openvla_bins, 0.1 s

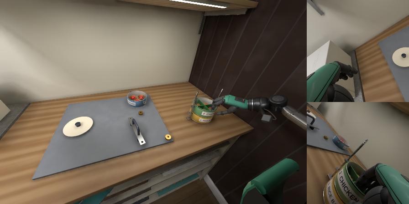R 343 49 585, -36 53 77, -72 -68 13, 21, tips 15 29 125, 21 65 125, 4 65 126, -13 65 122, -27 52 110. L -445 30 167, -6 81 59, 52 53 -67, 96, tips 15 12 123, 21 -106 124, 4 -106 125, -13 -107 122, -28 -104 102. Base. Camera 460, 5 -80 -59

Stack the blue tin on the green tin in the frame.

129 117 120 128 128 128 56 128 128 128 128 128 128 128 128 128 128 128 128 128 128 128 128 128 128 128 128 128 255 128 128 128 128 128 128 128 128 128 128 128 128 128 128 128 128 128 128
